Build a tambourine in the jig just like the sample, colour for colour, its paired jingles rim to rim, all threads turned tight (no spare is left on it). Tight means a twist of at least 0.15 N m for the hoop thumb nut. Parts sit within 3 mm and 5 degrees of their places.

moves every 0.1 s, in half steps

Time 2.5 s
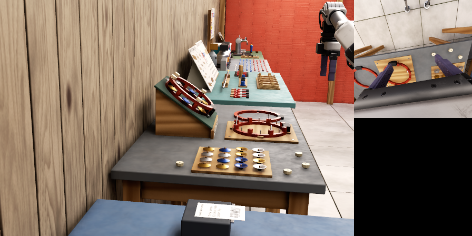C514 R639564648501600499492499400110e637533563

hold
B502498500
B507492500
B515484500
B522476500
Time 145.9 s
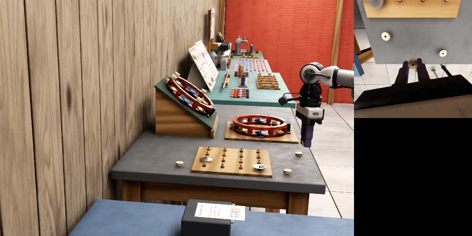C514 R610611594500600500492500600023e690558553

R488446585500462500500
R485472603502462500500
R482490612502462500500
R482498614502462500500e399452521
R482502614502462500500e387480520
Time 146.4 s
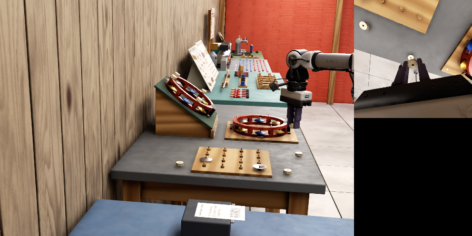C514 R605603624500600499454501589023e668542556

R482502614502462500500e373504523
R482502612502462500500e370508533
R482500612502462500500e371510545
R484500611502462500500e378502559
R484500611502460500500e383504569
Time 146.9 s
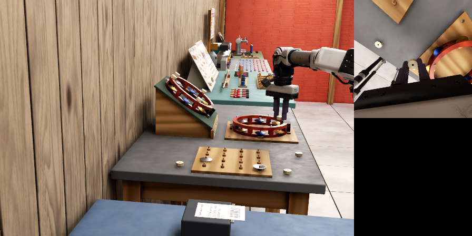C514 R600603654500600500427501568023e634543567

R485500601502460500500e403494571
R486500585502462500500e429486567
R490498561500462502500e447500548
R495500538500464502500e462514531
R495500518502478500500
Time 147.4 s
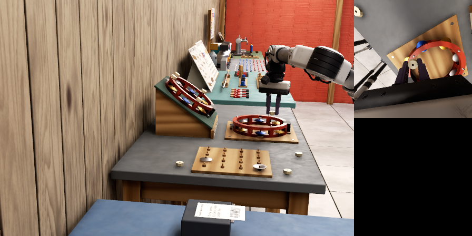C514 R597603671500600500408500540023e615543582

hold
R500500500500498500500
hold
hold
R500512500
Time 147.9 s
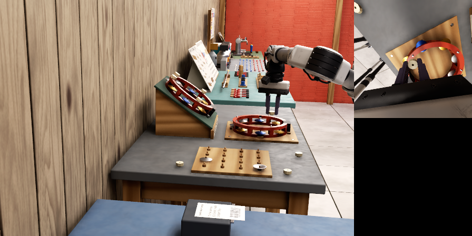C514 R597604672500600500407500538023e614543583

R500526500
R500536500
R500536500
R500528500
R500520500
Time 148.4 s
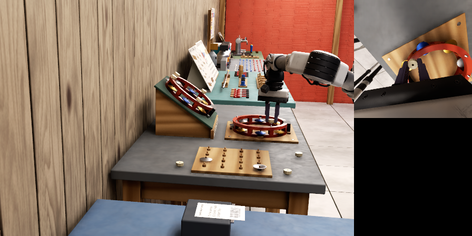C514 R597612672500600500407500538023e613546583

R500512500
R500506500
R500508500
R500510500
R500508500
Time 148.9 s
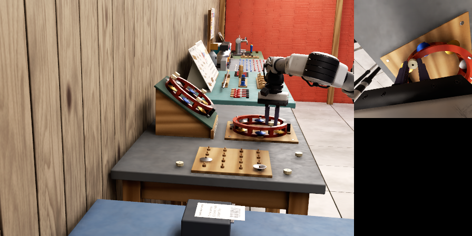C514 R597615672500600500407500538023e612547583

hold
hold
hold
R500500500
R500502500500508500500
R500504500500546500500
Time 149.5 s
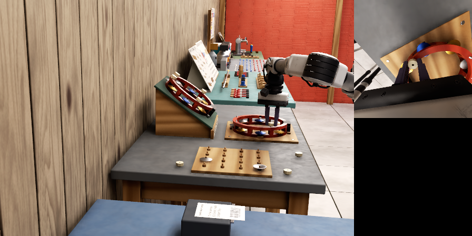C514 R597615672500600500408500540023e612547583

R500504500500588500500e490536497
R500504500500608502500
R500504500500612502500
R500504500500612500500
R500504500500612500500e492538499
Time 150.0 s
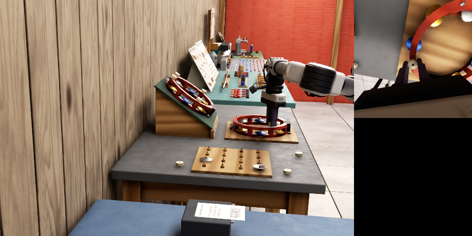C514 R597615672500600500467500594023e610555582

R500502500498614500500
R500502500498614502500
R500502500500612502500
R500502500500612500500e494534500
R500502500498612500500
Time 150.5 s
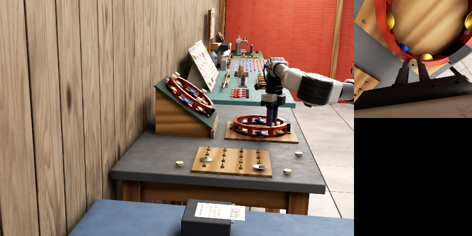C514 R597615671500600500565500576023e608564582

R500502500498612500500
R500502500500612500500
R500502500500612500500
R500502500500612502500
R500502500500612502500e504492496
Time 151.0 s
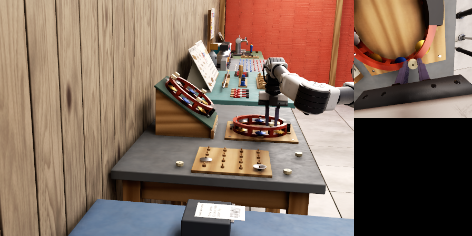C514 R597615671500600500598500483023e607570583

R502502500500612500500
R500502500498612500500
R500502500498612502500
R500502500498612502500e502488498
R500502500498612500500e502482498
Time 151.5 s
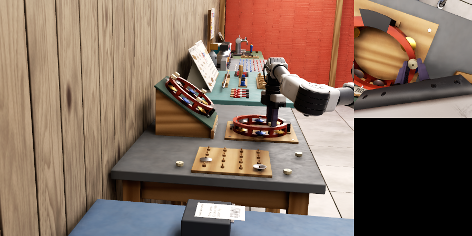C514 R597615672500600500525500403023e607569582

R500502500498612500500
R500502500498612500500
R500502500498612500500e500496498
R500502500498610502500e502482500
R500502500498604502500
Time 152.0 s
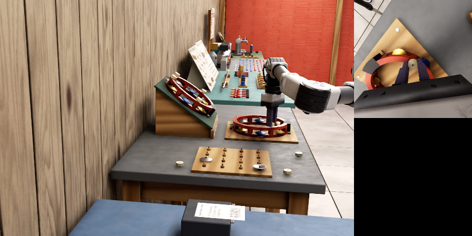C514 R597615672500600500430500429023e608568582

R500502500500566502500
R500502500500524502500
hold
hold
R500502500500500500510
hold
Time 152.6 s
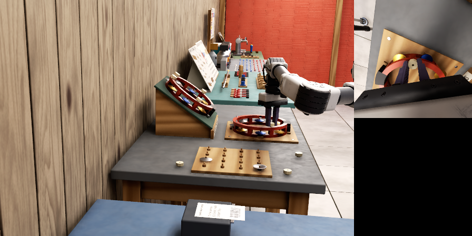C514 R597615672500600500412501453023e607569583

hold
hold
hold
hold
R500500500500474500500
R500500500500430500500
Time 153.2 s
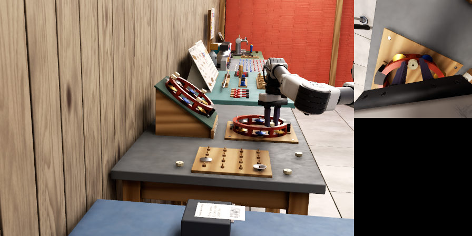C514 R597615672500600500415500447033e608569582

R500500500500398500500
R500500500500388500500
R500500500502388498500
R500498500502388500500
R500498500500388500500
